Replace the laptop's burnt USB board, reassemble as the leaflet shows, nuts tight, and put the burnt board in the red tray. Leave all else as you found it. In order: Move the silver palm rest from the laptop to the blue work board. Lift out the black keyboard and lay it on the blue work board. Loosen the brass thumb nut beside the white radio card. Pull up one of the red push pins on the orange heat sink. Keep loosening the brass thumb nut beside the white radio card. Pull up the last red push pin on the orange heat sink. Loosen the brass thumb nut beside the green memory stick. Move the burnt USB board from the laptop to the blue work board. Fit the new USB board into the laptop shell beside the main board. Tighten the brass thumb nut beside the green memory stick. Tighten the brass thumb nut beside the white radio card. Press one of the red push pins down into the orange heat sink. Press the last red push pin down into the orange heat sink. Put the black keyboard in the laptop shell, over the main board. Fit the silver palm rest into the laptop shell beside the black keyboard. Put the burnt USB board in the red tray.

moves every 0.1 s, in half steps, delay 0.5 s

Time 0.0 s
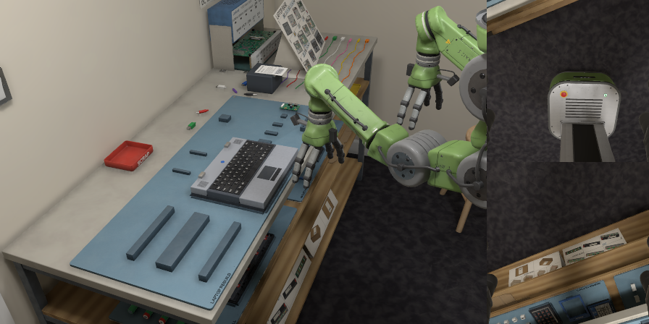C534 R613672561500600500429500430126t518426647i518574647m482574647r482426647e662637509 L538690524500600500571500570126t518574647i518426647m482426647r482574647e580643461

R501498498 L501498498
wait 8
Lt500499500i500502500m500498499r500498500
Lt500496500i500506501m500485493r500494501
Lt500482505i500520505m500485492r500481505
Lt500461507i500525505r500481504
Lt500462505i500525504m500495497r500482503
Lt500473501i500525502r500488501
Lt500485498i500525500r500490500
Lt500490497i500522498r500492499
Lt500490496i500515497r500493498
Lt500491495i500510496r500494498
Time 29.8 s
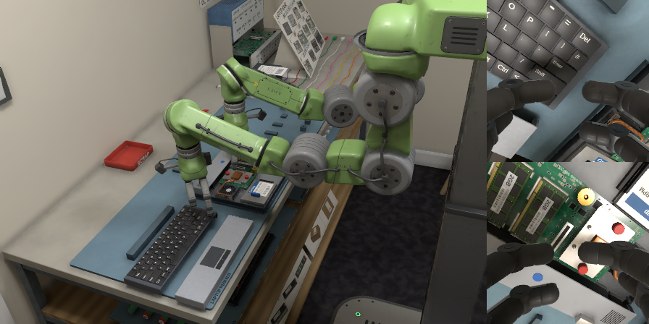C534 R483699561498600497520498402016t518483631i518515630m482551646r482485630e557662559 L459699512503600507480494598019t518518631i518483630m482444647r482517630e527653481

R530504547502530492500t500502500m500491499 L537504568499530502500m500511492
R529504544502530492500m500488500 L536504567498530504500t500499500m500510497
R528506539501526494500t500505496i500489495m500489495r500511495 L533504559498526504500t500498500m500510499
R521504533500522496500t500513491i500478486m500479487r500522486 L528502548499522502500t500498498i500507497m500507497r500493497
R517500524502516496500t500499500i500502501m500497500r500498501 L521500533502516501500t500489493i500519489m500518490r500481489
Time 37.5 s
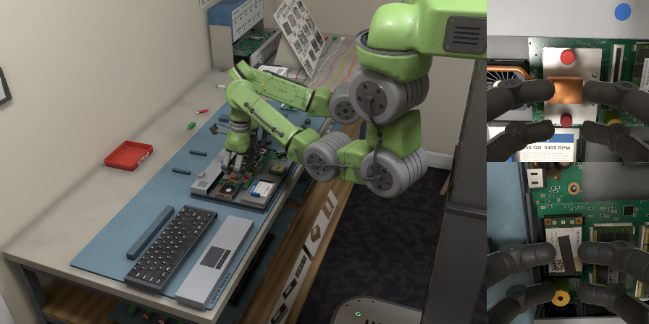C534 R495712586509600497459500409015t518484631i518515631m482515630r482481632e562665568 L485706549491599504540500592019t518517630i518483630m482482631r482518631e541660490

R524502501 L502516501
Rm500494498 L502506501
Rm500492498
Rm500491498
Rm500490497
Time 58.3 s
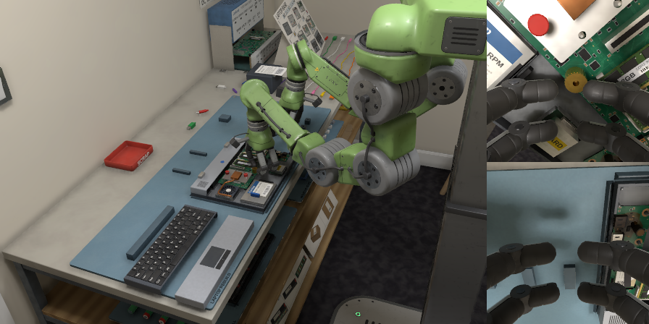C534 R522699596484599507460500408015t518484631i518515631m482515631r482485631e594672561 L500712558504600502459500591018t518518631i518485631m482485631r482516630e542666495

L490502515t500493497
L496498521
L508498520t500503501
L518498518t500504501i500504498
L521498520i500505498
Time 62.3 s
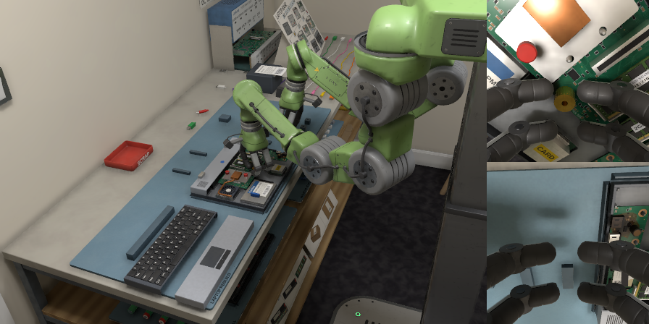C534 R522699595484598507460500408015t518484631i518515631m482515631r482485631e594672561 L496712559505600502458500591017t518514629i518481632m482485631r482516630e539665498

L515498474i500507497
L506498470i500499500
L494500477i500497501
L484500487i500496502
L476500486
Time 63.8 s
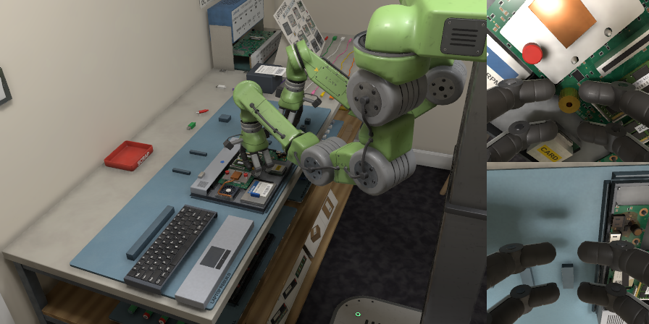C534 R522699595484599507460500408015t518484631i518515631m482515631r482485631e594672561 L496712558505600502459500591017t518514630i518482632m482485631r482516630e539665497

Li500511496
Li500511496
L504498506i500512495
L507498513i500513495
L514498516i500514494
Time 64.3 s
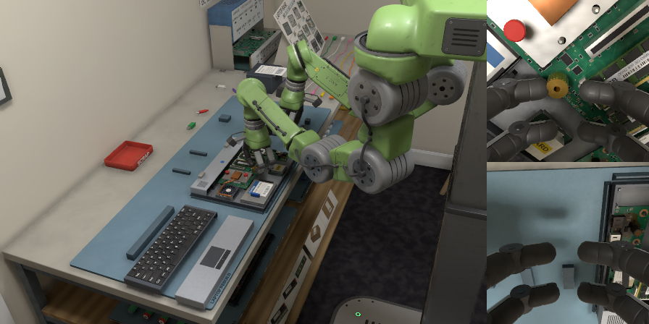C534 R522699595484598507460500408015t518484631i518515631m482515631r482485631e594672561 L498712561505600502458500591021t518515631i518479632m482485631r482516630e539665498

L518498505i500515494
L517498488i500514494
L513498475
L506498470i500496502
L494498477i500492504
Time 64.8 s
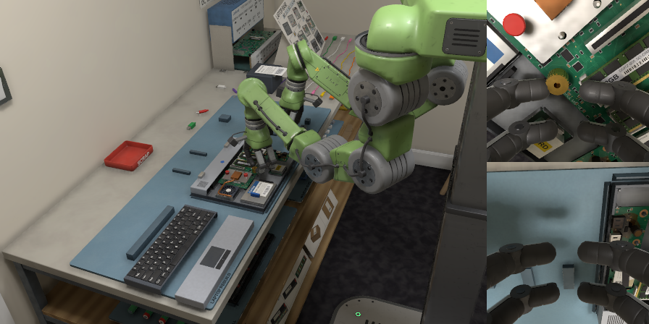C534 R522699595484598507460500408015t518484631i518515631m482515631r482485631e594672561 L499712562505600502458500591021t518516631i518479632m482485631r482516630e540665499

L485500486i500491504
L476500486
L469502482
L473504491t501495497
L482502504t500494497
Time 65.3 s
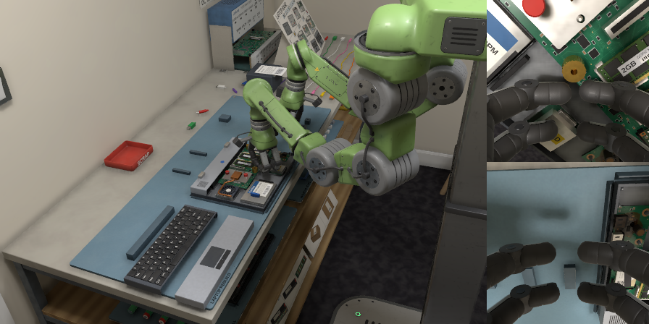C534 R522699596484599507460500408015t518484631i518515631m482515631r482485631e594672561 L503712559504600502459500591006t518515631i518494627m482485631r482516630e542667495

L492498516t500495497
L498496521t500499500
L510498521t500501501
L518498518i500504498
L521500520i500506498
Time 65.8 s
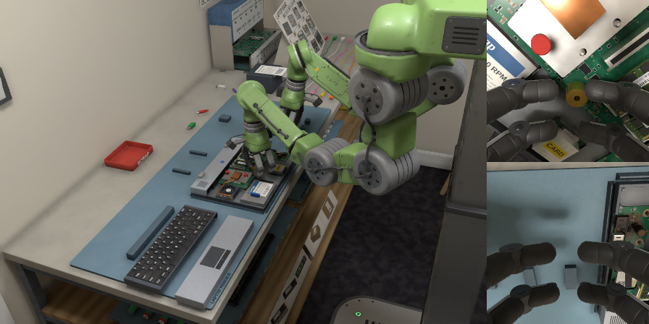C534 R522699596484599507460500408015t518484631i518515631m482515631r482485631e594672561 L498712557505600502459500591017t518518632i518485630m482485631r482516630e540666495

L522500518i500508497
L521498504i500510496
L519498485i500509496
L514498473i500503499
L506500470i500499501
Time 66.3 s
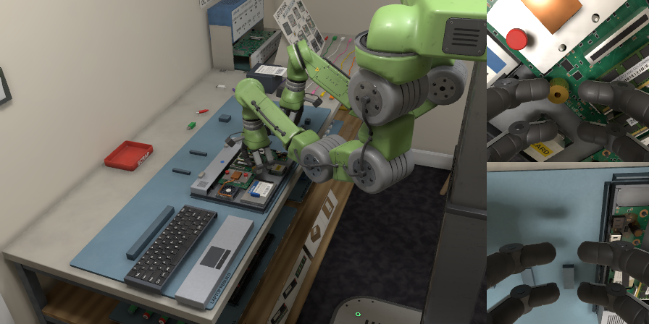C534 R522699595484598507460500408015t518484631i518515631m482515631r482485631e594672561 L498712561504600502458500591020t518515630i518479632m482485631r482516630e539665498

L494500477i500497502
L484500487
L476500486
L473502482t500497498
L478502491t500495497
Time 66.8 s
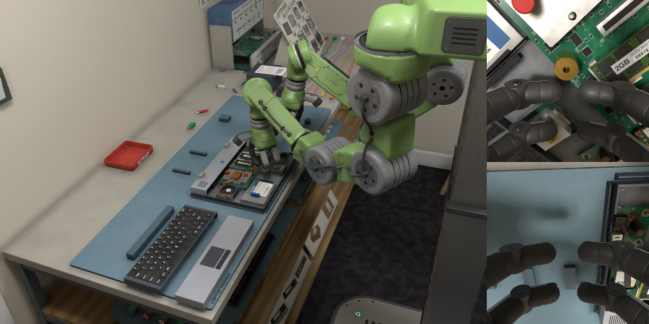C534 R522699596484599507460500408015t518484631i518515631m482515631r482485631e594672561 L503712560504600502459500591012t518515631i518488629m482485631r482516630e542666496

L486500506t500494497
L493498519t500496498
L497496523t500499500
L510498521t500501501i500502499
L519500516
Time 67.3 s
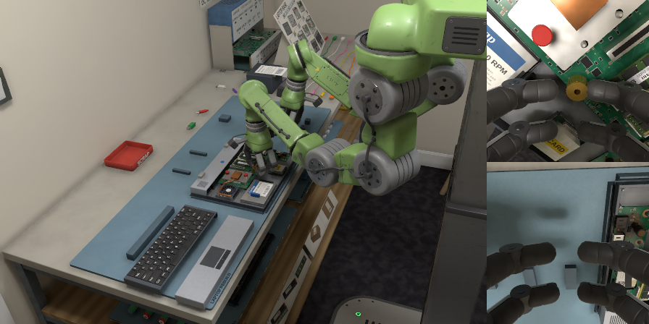C534 R522699596484599507460500409015t518484631i518515631m482515631r482485631e594672561 L499712557504600502459500591019t518520632i518485631m482485631r482516630e541666495

L521500517i500506497
L519498516i500508497
L519498503i500509496
L517498484i500508496
L514500471i500502499
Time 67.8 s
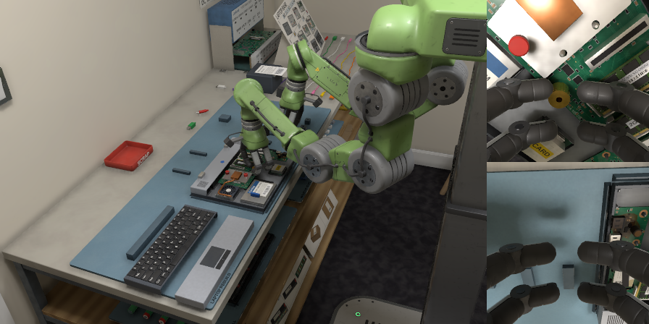C534 R522699595484598507460500408015t518484631i518515631m482515631r482485631e594672561 L497712560505600502458500591018t518514630i518480632m482485631r482516630e539665498

L506500470i500499501
L493498479i500497502
L484498487
L476500486
L473502482
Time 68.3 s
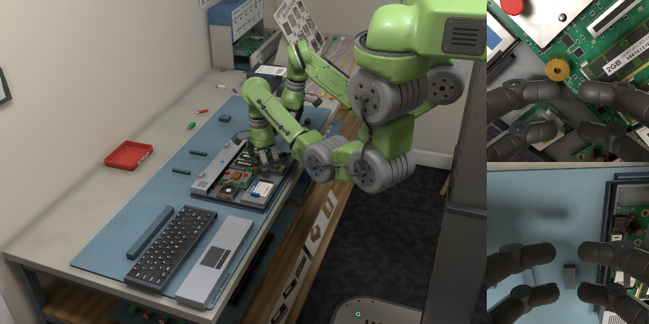C534 R522699596484599507460500408015t518484631i518515631m482515631r482485631e594672561 L502712562504600502459500591013t518515631i518487629m482485631r482516630e541666498

L478502491t501495497
L486502506t500494497
L491498518t500496498
L498496521t500499500
L510498521t500501501
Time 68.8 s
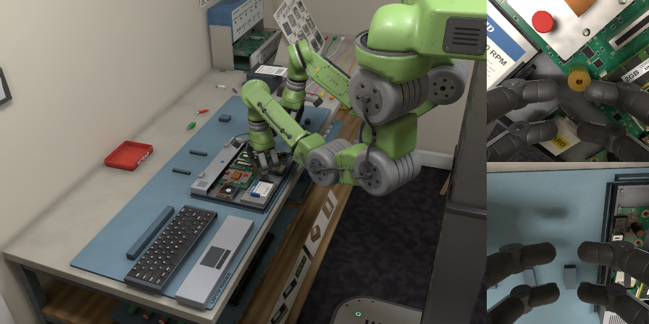C534 R522699596484598507460500409015t518484631i518515631m482515631r482485631e594672561 L500711558504600502459500591019t518520632i518485630m482485631r482516630e542666495

L518500518i500504498
L520500519i500506498
L521498517
L519498503i500510497
L517498488i500509496
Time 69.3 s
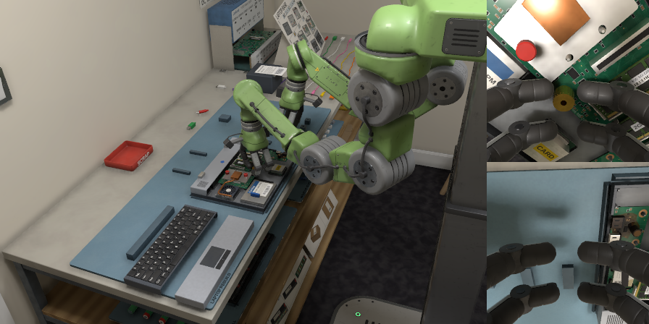C534 R522699595484598507460500408015t518484631i518515631m482515631r482485631e594672561 L496712559505600502458500591017t518514630i518481632m482485631r482516630e539665498

L512490486i500502499
L506482492i500498501
L502476496
L501476498
L501486498
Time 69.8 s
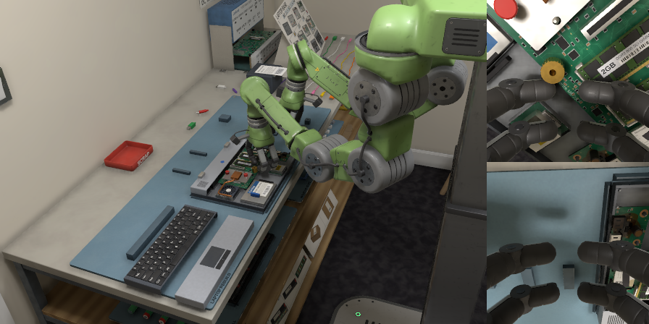C534 R522699596484598507460500408015t518484631i518515631m482515631r482485631e594672561 L501712563504600502459500591015t518515631i518485631m482485631r482516630e540666499

L501494498i500499500
hold
hold
Ri500501500m500501500r500499500 L499498497503494499500t500504500i500497500m500497500r500503500
L497496496506488501500t500509500i500491500m500491500r500509500
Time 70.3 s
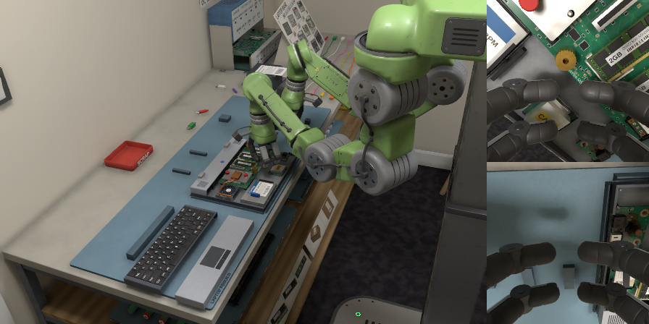C534 R522699596484598507460500408015t518484631i518515631m482515631r482485631e594672561 L503707561504600502459500591014t518515631i518485630m482485631r482516630e541664498

L494496495508482502500t500512501i500489500m500489500r500511500
L492494494511478501500t500508501
L490494493515474501500t500504500
L488494492515470501500
L488492492515468501500
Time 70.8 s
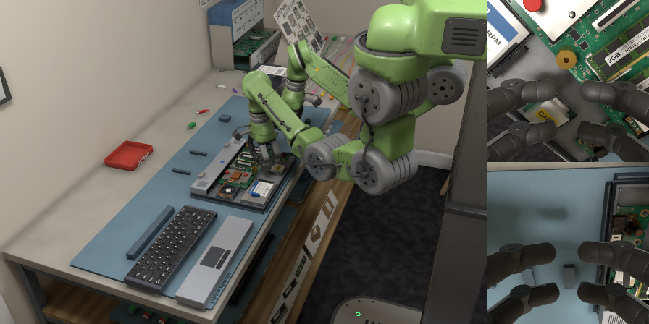C534 R522699596484598507460500408015t518484631i518516631m482515631r482485631e594672561 L502707561505600504456499590018t518517631i518483631m482483631r482517630e541664498

L490492493515468501500
R500500496502500501500 L488494494515468501500
R499500493 L488494494515470501500
R497500492501500503500 L490494493515470501500
R498502490502500505500 L490494493517468502500
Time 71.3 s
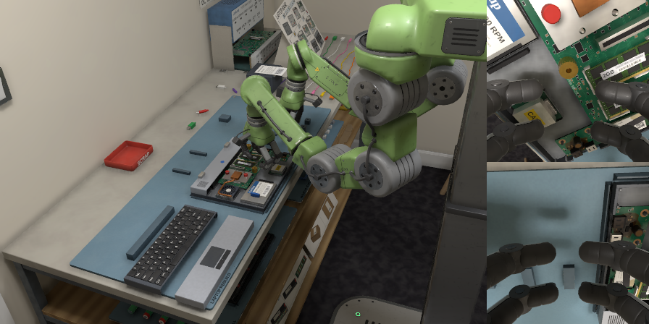C534 R522699596484599507460500408016t518484631i518516631m482516631r482484631e594672561 L499705560501599516436488576038t518527631i518473631m482473631r482527630e542669493

R497502487502500505500 L491494495517468502500
R497502487504500506500 L494494495514470503500
R496502487504500506500 L492498494513474502500
R495504484504500506500 L493504496511480501500
R493504483503500508500 L495514497
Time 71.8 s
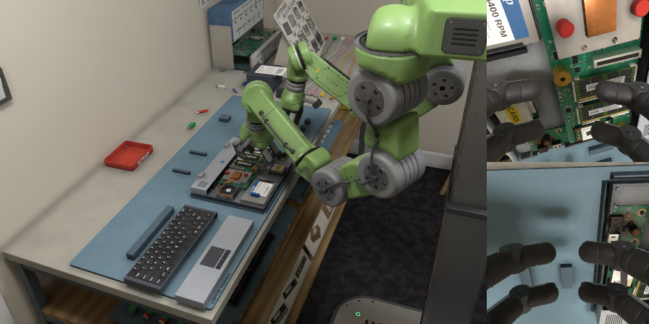C534 R521700595483598508460500408016t518484631i518516631m482516631r482484631e594673561 L496704559494595530417478551038t518527631i518473631m482473631r482527630e545674487

R493504483503500508500 L497522496502496501500
R495504484503500508500 L499524497
R495504484503500508500 L501522498
R495504484504500506500 L504518497504500509500
R495504484504500506500 L505516498507500517500
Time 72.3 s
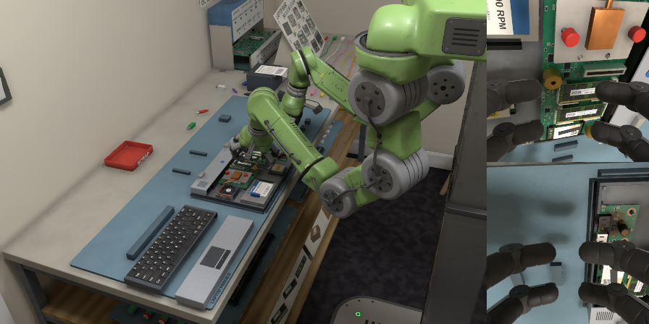C534 R520701591477597511460500409016t518484631i518516631m482516631r482484631e597676559 L493704559484591538408473528038t518527631i518473631m482473631r482527630e549679482

R496502482503500508500 L504512497506500514500
R496504482503500508500 L501510498503500508500
R495504484504498506500 L497504501
R494504486504498506500 L494502504
R495504484503500508500 L489500504
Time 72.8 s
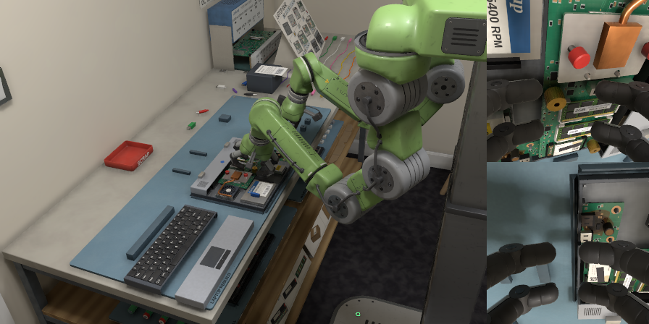C534 R517702587471595513459500409016t518484631i518516631m482516631r482484631e600679558 L493710558480590540409468526038t518527631i518473631m482473631r482527630e551681480

R496504485503500508500 L489498504
R497504487504500506500
R497502487502500505500 L497496501
R496502489500500504500 L497494501500502500500i500504500
R497502492501500503500 L497492501499502497500
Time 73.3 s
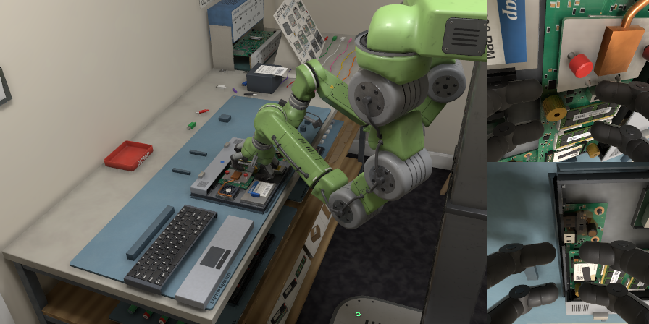C534 R515703583464592516460500408016t518484631i518516631m482516631r482484631e603681557 L492712559476588541411463526038t518527631i518473631m482473631r482527630e553683477

R498502495501500503500 L497490501498500495500i500506499
R497500496501500503500 L497490501497500492500
L500490500497500492500i500507498
L500490500498500495500i500508498
L500494500497500496500i500508498
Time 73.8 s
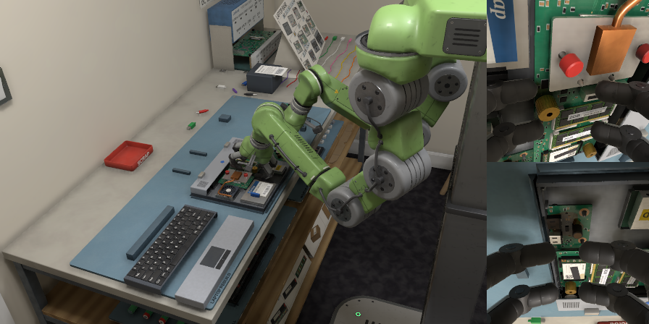C534 R514704580460590518460500408016t518484631i518516631m482516631r482484631e607682556 L491711559476588541410464526042t518527631i518469631m482473631r482527630e552682478

Li500508497
Li500509497
hold
Li500509497
Li500509496
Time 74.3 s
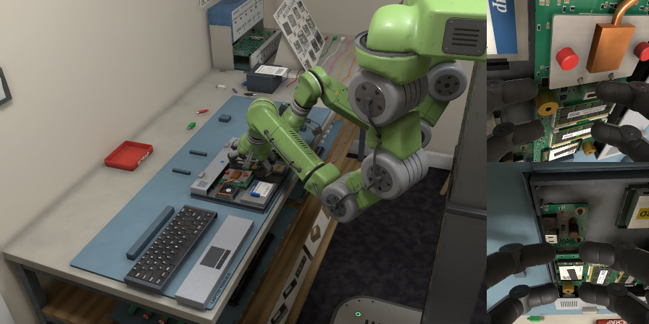C534 R514704579459589518460500409016t518484631i518516631m482516631r482484631e607683556 L491710559482590539408470526041t518527631i518470632m482473631r482527630e550681481

hold
R500502500 Li500509496
R491510500 Li500509496
R480518499 Li500510496
R480524499502500501500 L496494500
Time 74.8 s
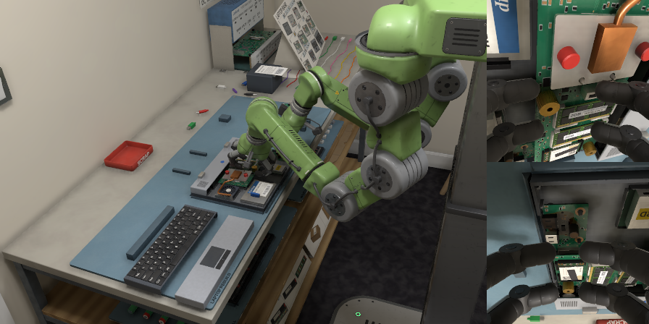C534 R514704579459589518460500408016t518484631i518516631m482516631r482484631e607683556 L491710559482591538408471527040t518527631i518471632m482473631r482527630e549681481

R487526498
R494522499
R498516499
R503510499 Li500510496
hold
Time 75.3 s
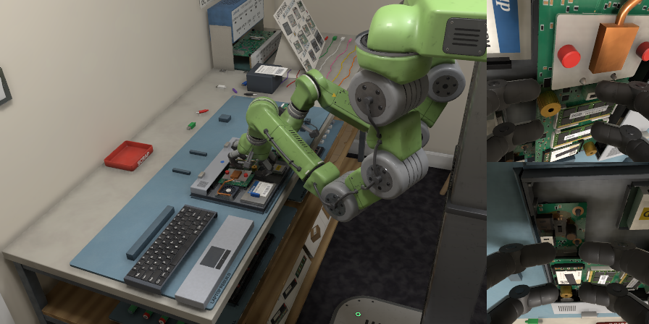C534 R511707580459589518460500409016t518484631i518516631m482516631r482484631e606683557 L491710559482591538408471527039t518527631i518472631m482473631r482527630e549681481

Li500511496
hold
Rt500503500i500497500m500497500r500503500
Rt500505500i500495500m500495500r500505500
Rt500505500i500495500m500495500r500505500
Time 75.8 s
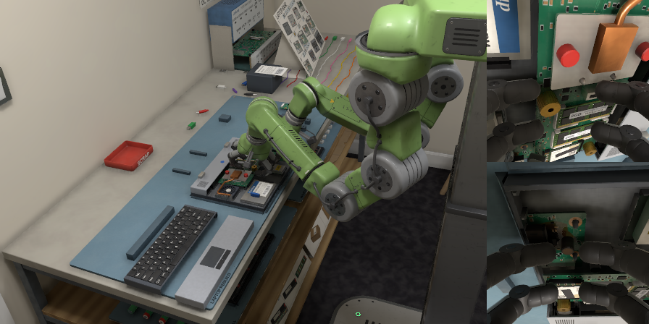C534 R510712580459589519460500409016t518484631i518516631m482516631r482484631e606684557 L491710559483591538408471526039t518527631i518472631m482473631r482527630e549681481

Rt500504500i500495500m500495500r500505500
Rt500503500i500499500m500495500r500505500 Li500512496
Rt500498500m500495500r500505500 Li500512495
Rm500495500r500505500
Rt500502498i500495497m500497498r500503498
Rt500506497i500490495m500493495r500507495
Rr500506495
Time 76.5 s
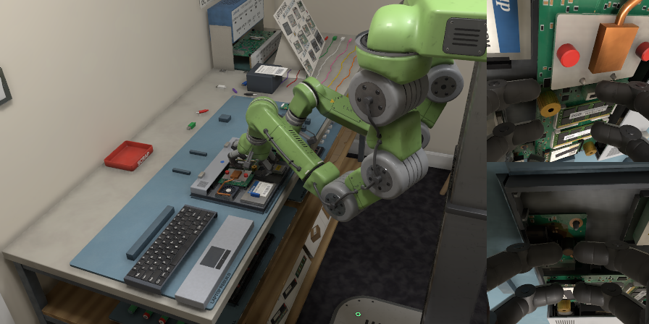C534 R510712579459589519460500409007t518489631i518512631m482511631r482489631e606684557 L491710559483591538408471526039t518527631i518472631m482473631r482527630e549681481

Rt500504498i500494497m500496497r500504497
Ri500493496m500495497r500504497 Li500512495
hold
Ri500493497
hold
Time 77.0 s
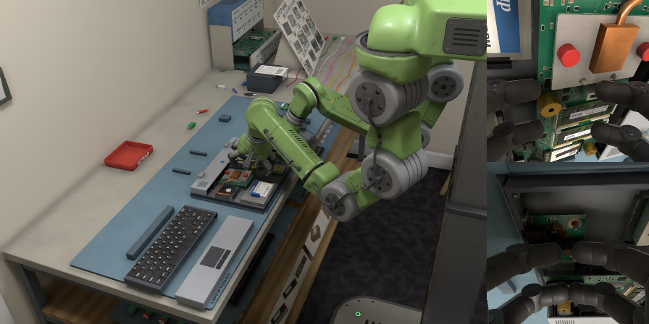C534 R510712579459589519460500409005t518489630i518510630m482506630r482494630e606684557 L491710559483591538408471526039t518527631i518472631m482473631r482527630e549681481

hold
Li500513495
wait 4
R497500501
hold
hold
Rt500505498i500492496r500505497
hold
hold
R498498499497500496500
